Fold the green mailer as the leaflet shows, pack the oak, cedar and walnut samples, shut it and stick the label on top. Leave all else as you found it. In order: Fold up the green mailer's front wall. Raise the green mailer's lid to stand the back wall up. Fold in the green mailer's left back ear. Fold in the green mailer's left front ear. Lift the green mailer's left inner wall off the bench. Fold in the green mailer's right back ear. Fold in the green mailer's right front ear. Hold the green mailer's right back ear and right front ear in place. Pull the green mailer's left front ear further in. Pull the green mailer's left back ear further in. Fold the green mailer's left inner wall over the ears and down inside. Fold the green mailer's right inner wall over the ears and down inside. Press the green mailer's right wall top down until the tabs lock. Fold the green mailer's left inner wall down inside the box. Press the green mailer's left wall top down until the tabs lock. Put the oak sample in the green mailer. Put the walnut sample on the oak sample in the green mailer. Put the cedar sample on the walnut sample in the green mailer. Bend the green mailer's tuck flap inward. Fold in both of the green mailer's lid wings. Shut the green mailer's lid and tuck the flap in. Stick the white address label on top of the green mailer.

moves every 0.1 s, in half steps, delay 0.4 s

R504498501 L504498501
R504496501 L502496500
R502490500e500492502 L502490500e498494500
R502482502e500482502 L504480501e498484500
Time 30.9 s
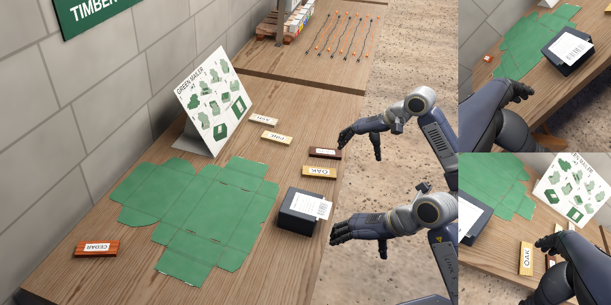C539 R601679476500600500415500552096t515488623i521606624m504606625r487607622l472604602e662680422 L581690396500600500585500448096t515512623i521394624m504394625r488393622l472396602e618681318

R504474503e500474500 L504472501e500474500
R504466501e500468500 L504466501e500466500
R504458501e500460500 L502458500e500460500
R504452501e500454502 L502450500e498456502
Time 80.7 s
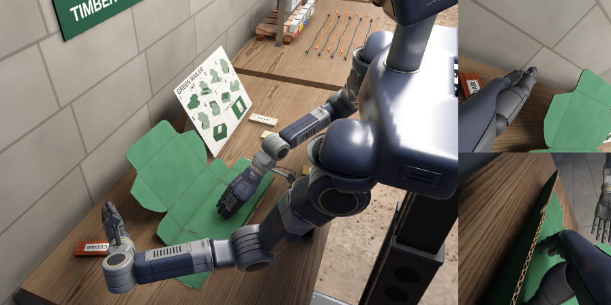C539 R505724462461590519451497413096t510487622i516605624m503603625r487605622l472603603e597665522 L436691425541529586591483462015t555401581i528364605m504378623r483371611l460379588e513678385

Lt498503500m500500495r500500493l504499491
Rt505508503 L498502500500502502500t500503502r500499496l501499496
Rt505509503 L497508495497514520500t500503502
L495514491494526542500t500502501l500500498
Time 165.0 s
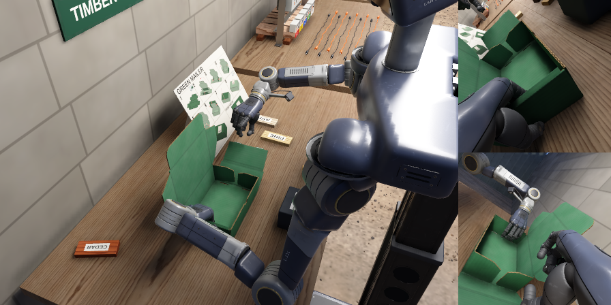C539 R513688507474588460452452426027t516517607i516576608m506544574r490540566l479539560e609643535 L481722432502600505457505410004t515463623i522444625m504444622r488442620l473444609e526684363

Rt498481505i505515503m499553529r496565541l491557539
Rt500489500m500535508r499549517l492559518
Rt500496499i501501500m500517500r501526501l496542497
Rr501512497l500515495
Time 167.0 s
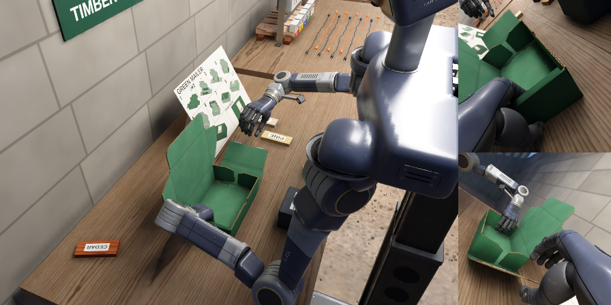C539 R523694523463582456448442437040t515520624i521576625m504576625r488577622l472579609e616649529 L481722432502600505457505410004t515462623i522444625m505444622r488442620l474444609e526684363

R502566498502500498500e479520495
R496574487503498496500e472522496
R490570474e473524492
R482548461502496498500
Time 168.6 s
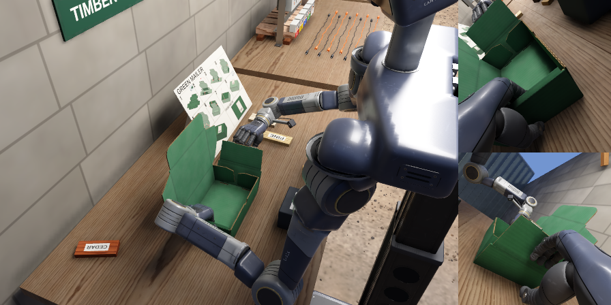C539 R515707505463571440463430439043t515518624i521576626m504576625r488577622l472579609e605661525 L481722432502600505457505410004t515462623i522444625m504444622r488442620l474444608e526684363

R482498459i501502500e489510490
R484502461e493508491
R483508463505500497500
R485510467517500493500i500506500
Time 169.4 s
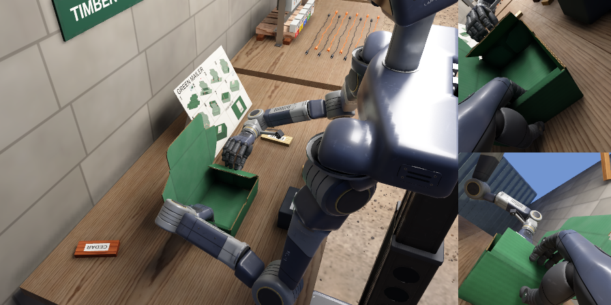C539 R507706488467564430473423442042t515518624i521574625m504576625r488577622l472579609e594666521 L481722432502600505457505410004t515462623i522444625m504444622r488442620l474444608e526684363

R494508487537500481500
R496508487537500481500m500500501
R496510487537500483500
R496520489535500485500
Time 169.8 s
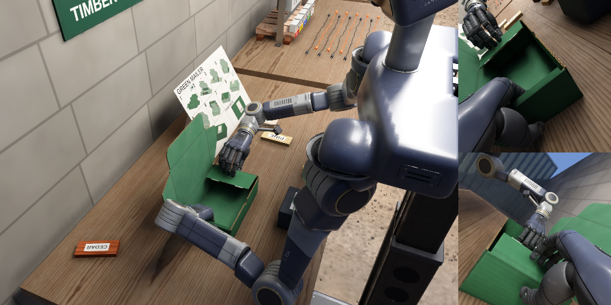C539 R505708485476583450465445424044t515517624i521577625m504576625r488577622l472579609e596661526 L481722432502600505457505410004t515462623i522444625m504444622r488442620l474444608e526684363

R498528490530500486500e455456519
R499530492522500489500m500499500 Lt502481493m500506498
R499528496515500492500m500498500
R500520498
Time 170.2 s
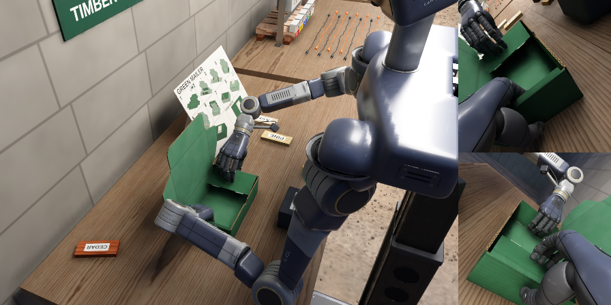C539 R504710483488596475459473413045t515517624i521576625m504577626r488577622l472579609e592650533 L481722432502600505457505410004t515462623i522444625m504444622r488442620l474444608e526684363

hold
Rt500502500
hold
Rt501506499i500498500m500497499r500495500l500495500
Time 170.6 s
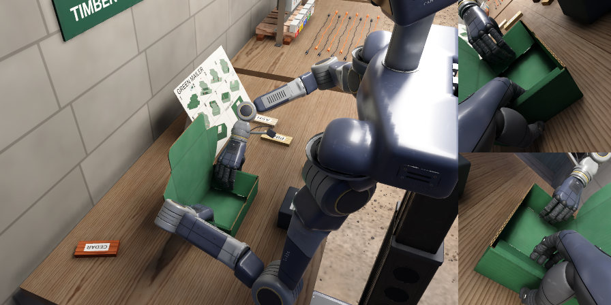C539 R504717483495599490458489410045t515516624i521576625m504577626r488577622l472579609e584644536 L481722432502600505457505410004t516462623i522443625m504443622r488442620l474444608e526683363

R500506502502500500500t501508499i500496500r500494500l500494500
R501512504504500499500
R503514505505500497500t500508499i500496499m500497499r500498499l500497500
R504516503505500497500t500508499i499496500m500496500r500498499l500498500
R502518500504500499500t500508499i500495499l500498500
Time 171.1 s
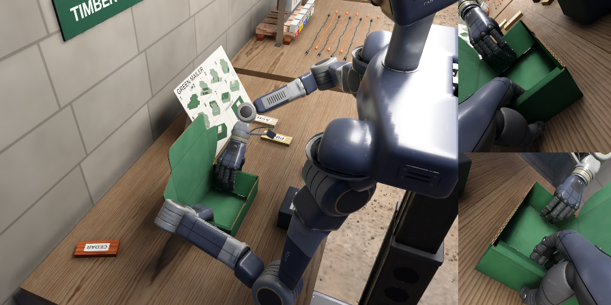C539 R504717483495599490458489410044t515517624i521576625m504577626r488576622l472578609e583644535 L481722432502600505457505410004t516462623i522443625m504443622r488442620l474444608e526684363

R500516500504500499500t500508499i500495500m500497500l500498500
R500512500t500510498i500494499m500496499l500497500
R500508498t500511498i500495499m500496499
Rt501511498i500494499m500496500r500499500l501497500
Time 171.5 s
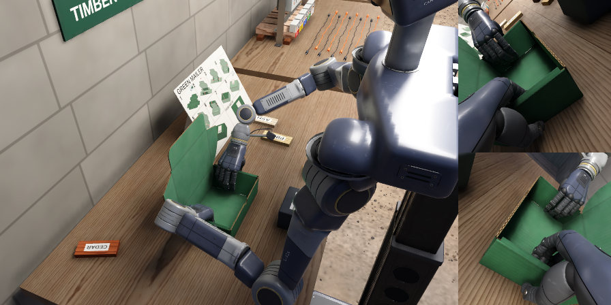C539 R505720484497600493458492410034t515523624i521572625m504573624r488572621l472572609e583644535 L481722432502600505457505410004t516462623i522443625m504443622r488442620l474444608e526683363

hold
Rt500506499i500498500
Rt500503500i499500500m500499500l500499500
Rt500504499i500499500
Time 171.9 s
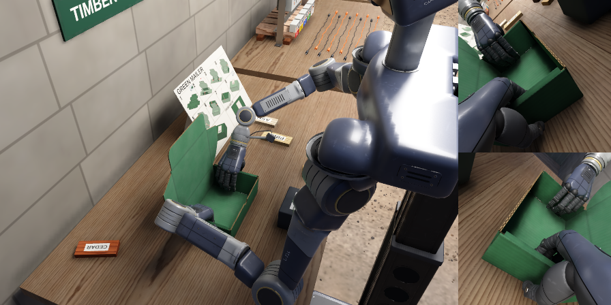C539 R505722485497600495458495410025t515527623i521567624m504568624r488571621l472569609e582644535 L481722432502600505457505410004t516462623i522443625m504444622r488442620l474444608e526683363

R501500494t501514496i500494499m500497499r500499500
R501498494t502519494i500492498m500496498
Rt502521494i499491498m500494499r500498500l500498500
R501498496t502521494i499490498m500494499
R503496496t502522493i500490497r500498500
R502496498t502524493i500489497m500493498r500498500l500498500
R502498500t502524492i500487496m500492497r500498500
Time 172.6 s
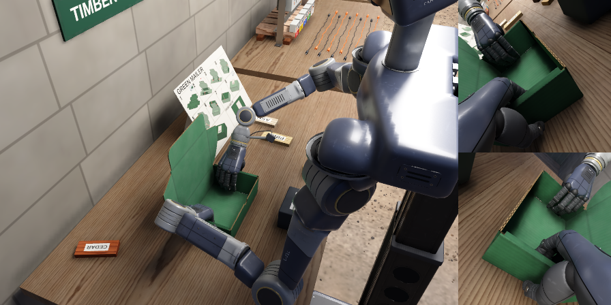C539 R505722485497600495458495410022t515528623i521565624m504566624r488569621l473567609e582644535 L481722432502600505457505410004t516462623i522443625m504444622r488442620l474444608e526684363

R502498500t503525491i499487496m500491497r500498500l500498500
R502498498t503525491i499486496m501491497r500498500l500498500
R502498498t503525490i499486496m501491497r500498500l500498500
R502498498
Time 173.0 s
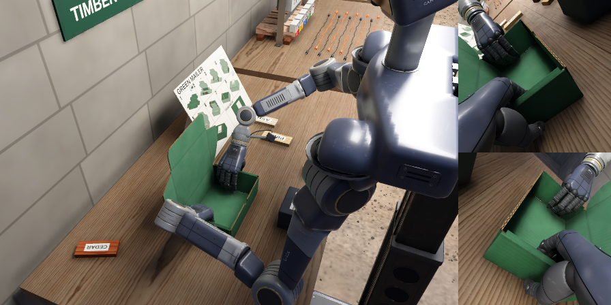C539 R505722486497600495458494410019t515531623i521564625m504565625r488567621l472564609e582644535 L481722432502600505457505410004t516462623i522443625m504444622r488442620l474444608e526684363

Rt503524490i500488496m500492498r500498500l500498500e496498501
R501500494i500489496r500498500l500498500
R499500494t502522491m500494498r500498500l500498500
Rt502522491i499490497m500494498r500498499l500498500 Li499508497l501502499
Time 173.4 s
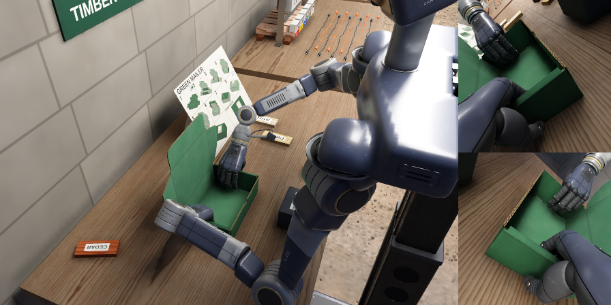C539 R506722487497600495458495410009t515536623i520559624m504560623r488564621l472562609e583644535 L481722432502600505457505410004t516462623i522443625m504444622r488442620l474444608e526684363

Ri499489496m500493497r500498499l500498500
Rt503523490
Rr500499500l501498500
Rt502518493i500492497m501495498l501499500 Lt501486495i499506498m500505498l500501499
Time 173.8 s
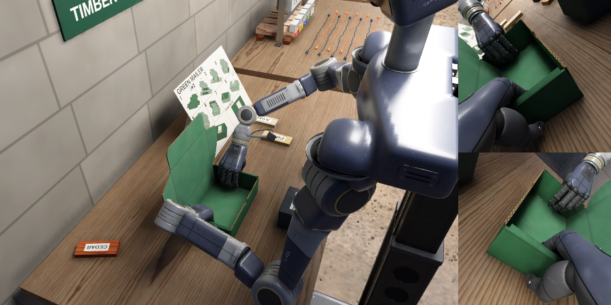C539 R506723487498600495458495410004t515538622i521557624m504558623r488562621l472560609e583644535 L481722432502600505457505410004t516462623i522443625m504444622r488442620l474444608e526684363

R501498494t501506498i500497499m500498499 L502508498t500495498i500502499m500502499l500501500
R501498496t500499500i500501500m500501500r500501500l500501500 L502506498t500501500i500499500m500499500r500499500l500499500
Rt500498500i500502500m500502500r500503500l500502500 L500504498t500502500i500498500m500498500r500498500l500498500
R502500498t500497500i500504500m500504500r500505500l499504500 L500500498t500503500i500497500m500497500r500496500l500497500
Rt500497500i500504500m500504500r500505500l500505500 L500498498t500504500i500495500m500496500r500495500l500495500
R504498501t500486501i500513501m500513501r500511501l499514500 L500494498t500513501i500486501m500486502r500487501l500489501
R506490503498500502500t500485501i500515501m500514501r500512501l500512500 L501486494504496501500t500516501i500482500m500481502r500486501l499484501
R505480507495500503500i501512501l501511500 L503478490506492499500i499481499m500482502l499485501
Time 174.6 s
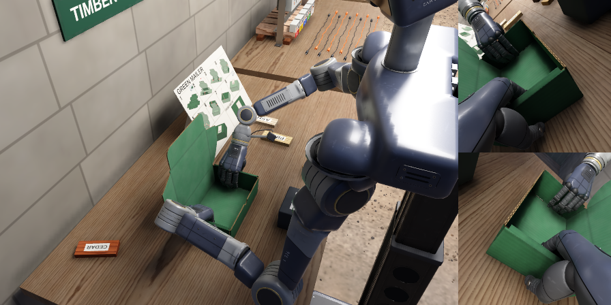C539 R506722487498600495458494409008t515535623i520558624m504559624r488561620l472560609e583644535 L481723432502600505457505410007t515465624i522443625m504442622r488441620l474443608e526684363

R505474507493500503500t501494501m500505501l501507500 L506476489507490497500i499487499m500491501l499490500
R507472507493500503500e511490506 L504474488505490497500i499497500m500499501r500498500
R505462505493500503500m500501500 L501462492507494497500i500505501m500503500
R502450502493502503500 L501448496509498497500i500507501m500504500e485494490
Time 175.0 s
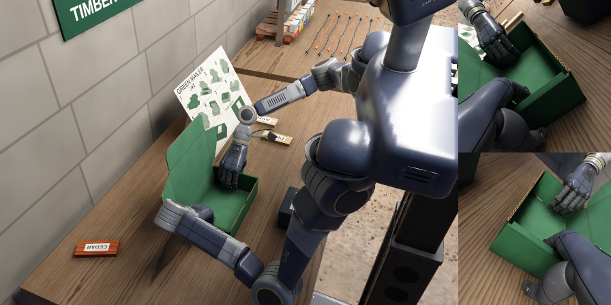C539 R506722487497600494458494410031t514524624i520570625m504571625r488572621l471572610e585644535 L481721432502600506458506409032t515476624i522428626m504429624r488429621l474431609e527684363

R502442502491500503500 L499442496509500495500
R505442505491500503500 L499444492507500495500m500503500
R510458516 L493460479504500499500
R514478528498500502500 L490478470
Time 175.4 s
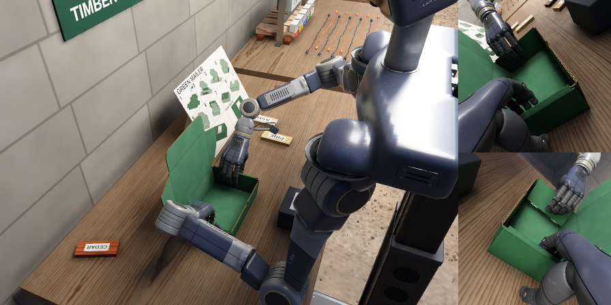C539 R507715489495599489458488410043t515518625i521576625m504576626r488577621l472579610e588643537 L482715430504599511464511407048t515483625i521419625m504421626r487423621l473422609e530685363

R511492522 L493490477
Lm500499500
hold
hold
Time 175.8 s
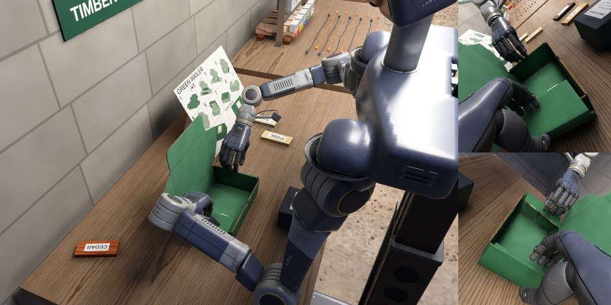C539 R508705489493599484458483411043t515518625i521576625m504576625r488577621l472579610e593640538 L481704429506599516464517408044t515483625i521424626m504424625r487423621l473422609e526683361

hold
hold
R502498498
hold
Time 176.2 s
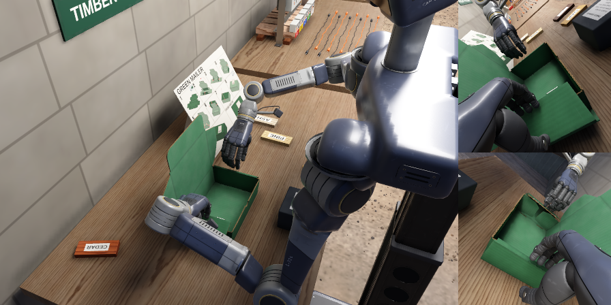C539 R509703493492598484458482411043t515518625i521576625m504576625r488577621l472579610e595640538 L480702426506599516464517408044t515483625i521424626m504424625r487423621l473422609e526683360

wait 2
R499510494e492500501 L498504488519500493500
R500520490 L493508477539500486500i500500499
R501524492 L492512474545498483500
R502522498 L493514479545498483500
R505530505 L495518483545500483500i500500501
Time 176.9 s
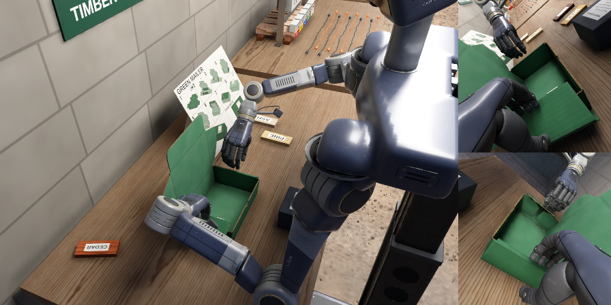C539 R509703493492598484458482411043t515518625i521576625m504576625r488577621l472579610e595640538 L480702426506599516464517408044t515483625i521424626m504424625r487423621l473422609e526683360

R505540507i500502501 L496520489545502483500i500500501
R505548507m500500501 L498524500541500484500
R507552507 L503526509535500485500
R505554507m500498502 L501518508520500491500
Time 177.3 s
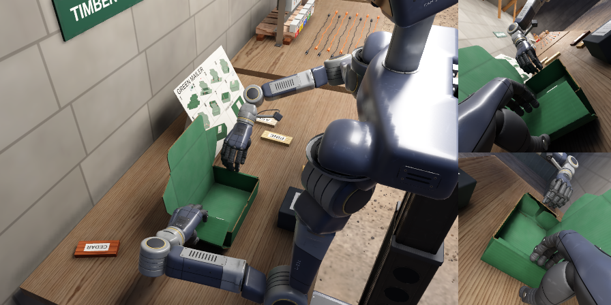C539 R509705492491598482458480411042t515518625i521575625m504576625r488577621l472579610e594641537 L479704422517588545469548418044t515483625i521424625m504423625r488423621l473422609e530685360

Ri500499502 L497508506507500497500
R503552505513498492500i500498502m500496503
L498500502
R504552503i500497502m501495503
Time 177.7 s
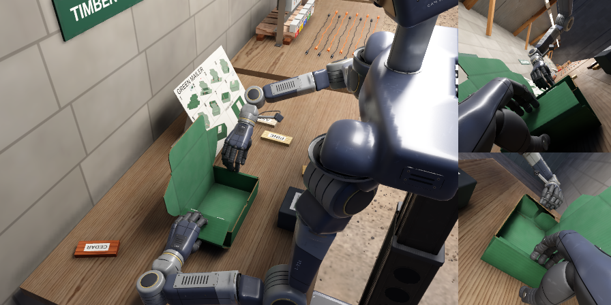C539 R509706493489597479458476412046t515518625i521578624m504579624r488577621l472579610e595644536 L480709423527565571477576439044t515483625i521424626m504423625r487423621l473422609e529684361

Ri500497501m501494502
hold
Ri500497501m500494502
Rm500493502 L493500503
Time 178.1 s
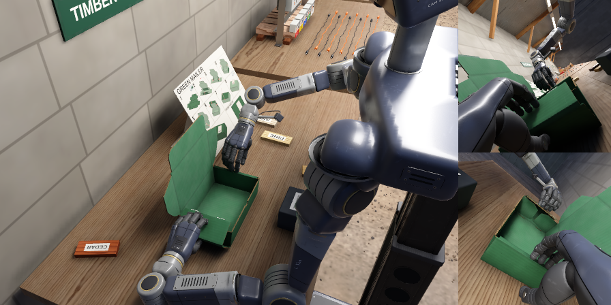C539 R509706493489597477459475412046t515518625i521578625m504579625r488577621l472579610e595645536 L480709423527564572477577440044t515483625i521424626m504423625r487423621l473422609e529684361

L491502505
Ri500497500
Rm501493502
hold
Rm501493502 Lm500501500
R505552505 L497500504
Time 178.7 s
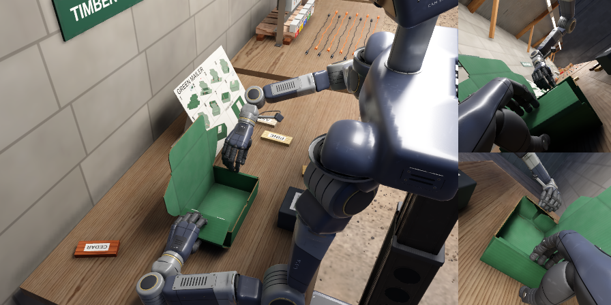C539 R509706493488597477459474412044t515518625i521576626m504578625r488577621l472579610e595645536 L479709423527564572477577440044t515483625i521424626m504423625r487423621l473422609e528684361

R503546505i500498500 L500494514
R504538503e481486505 L504488525
R502530502m500493502e483482507 L507486531
R502524500 L510488530
R504524503i499500500 L512492528496500501500t499499500
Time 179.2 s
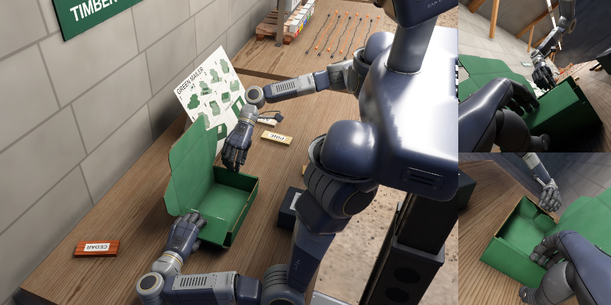C539 R509706492488597478459475412043t515518625i521576626m504577625r488577621l472579610e595645536 L479709423527564572477577440044t515483625i521424626m504424625r487423621l473422609e528684361

Rm500496502 L512498526489500504500
Ri500502500m500498502 L510502524478500509500t499498500
L507504519470500512500
Rm500499502 L506506515466500513500
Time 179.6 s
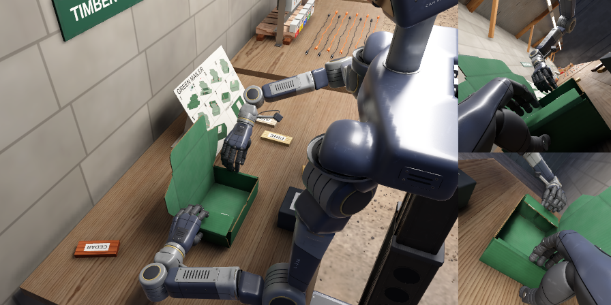C539 R508706492490597480459478412041t515518625i521573625m504574625r488577621l472579610e594643537 L480706428527564572477577440045t516484625i521424626m504424625r487423621l473422609e530685363

Ri500501500 L504506513466500513500t499498499
Rm499500503 L504506513466500513500
L504506513466500513500e491496493
Rm499500503 L504508511466500513500
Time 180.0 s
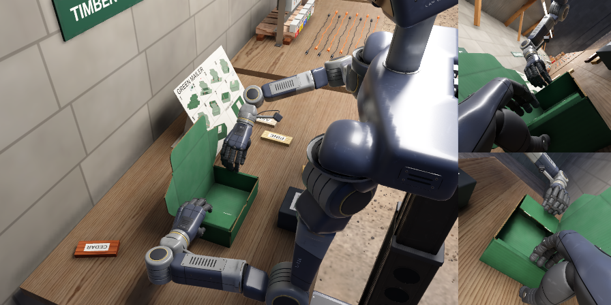C539 R508706492490598481459479411041t515518625i521575625m504573625r488577621l472579610e594642537 L482707432524574563474568431044t515483625i521424626m504424625r488423621l473422609e532685364

Rm500501503 L504512511466500513500t500497500
L504520511470500514500
Rm500502503 L503528509474500512500
L503532507481500507500m500499500
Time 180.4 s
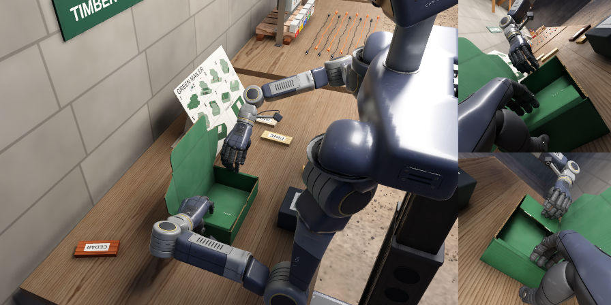C539 R509706492490598481459479411042t515518625i521576626m504574625r488577621l472579610e594642537 L483708434515591538467541415044t515483624i521424626m504424625r487423621l473422609e531685363

L501530504487500504500
L500520502
Rm500501503 L502508502498500500500t501496501
hold
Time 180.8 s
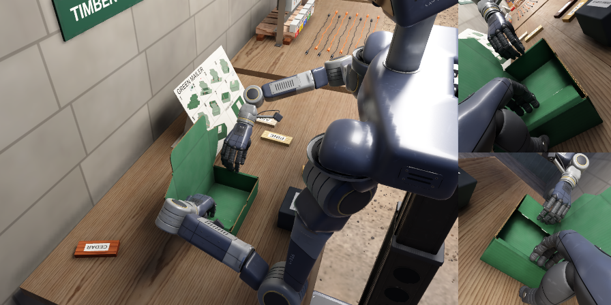C539 R509706492490598481459479411043t515518625i521576625m504575625r488577621l472579610e594642537 L483713435505599516465517408045t514484624i521424626m504424625r487423621l473422609e529684363

Lt501495500m500501500
L500502500t501497500i500505500m500504500r500504500l500504500
Rm499501504 L498506498498500502500t501499500i500506500m500505500l500505500
L499512496t501492499i500503500m500501500r500506500l500505500
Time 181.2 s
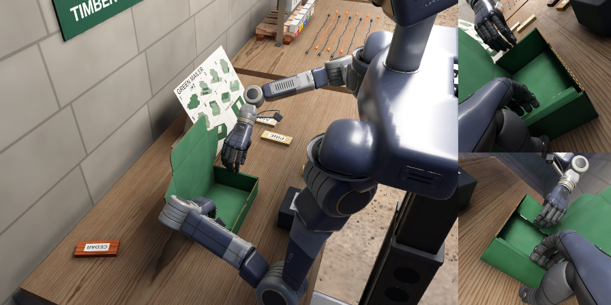C539 R509706492490598481459479411043t515518625i521576626m504576625r488577621l472579610e594642537 L483717435504599510465511407045t514484624i521424626m504423625r488423621l473422609e528684363

L499516494498500502500t502480496i500506499m500502499
L497518493496500501500t502470492i500510497m500504498
L498516498496500501500t502475493
L502516502496500501500t501481495i500510497m500505499r500504500l500504500
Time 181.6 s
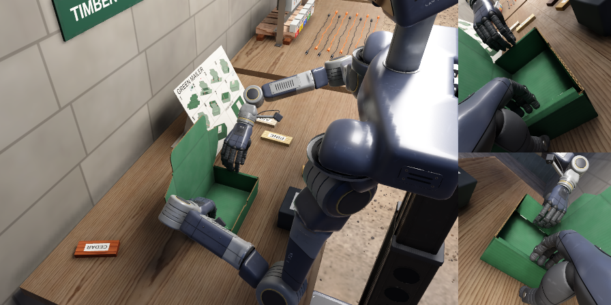C539 R509706492490598481459479411043t515518625i521576625m504576625r488577621l472579610e594642537 L483717435503600509465509407042t515484625i521427626m504426625r488426621l473425609e528684363

Rm500503504 L505514507t500489498i500504499m500502500
L505512509t500494500i500500501m500500501
Rm500504504 Lt500497500i500495502m500498501
Lt501499500i500495502m500498501
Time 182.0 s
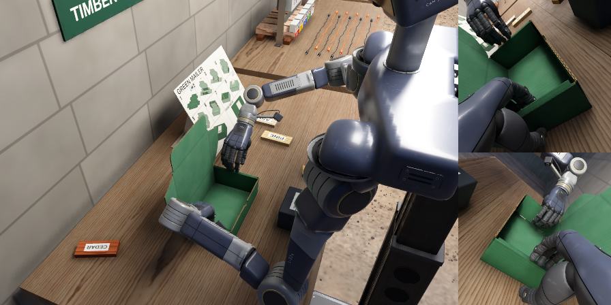C539 R509706492490598481459479411043t515518625i521576625m504576625r488577621l472579610e594642537 L482720433502600506465507407026t515472623i521433624m504429624r488429621l473427609e529684363

Rm499504503 Lt501500500i500496501m500498501
Lt501500500
Lt501500500i500498500m500498500
Lt501496500i500500499m500499500
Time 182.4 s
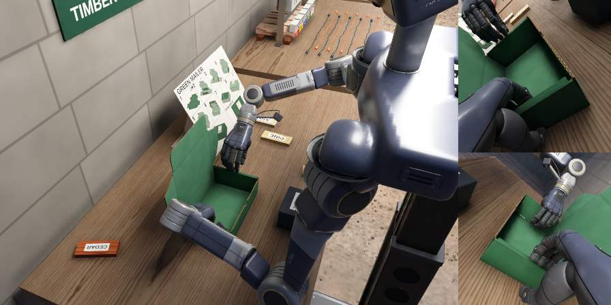C539 R509706492490598481459479411043t515518625i521576626m504575625r488577621l472579610e594642537 L482722433501600505465505407024t514472623i521436624m504431624r488433621l473431609e529685363

L498500500t502485497i500505499m500502499r500501500
L499496496t503474492i500511497m500506498r500503500
L499496496t503471490i499512497m500507498r500503499
L500496498t503472489i499513496m500508498r500503499l500501500
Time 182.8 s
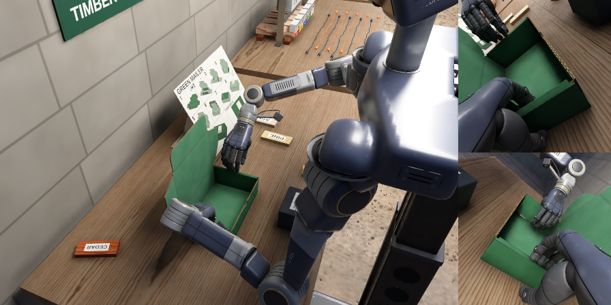C539 R509706492490598481459479411044t515518625i521576625m504577625r488577621l472579610e594642537 L483722434501600505465505407031t514476624i521432625m504429625r488433621l473431609e529685364

Rm500504504 L502498502r500503499l500504500
L501498504t503478491i500507498m500505499r500502500l500505500
L503496505t503479492l500505500
Rm499507505 L501496504t503479492i500506498m500503500r500501500l500504500
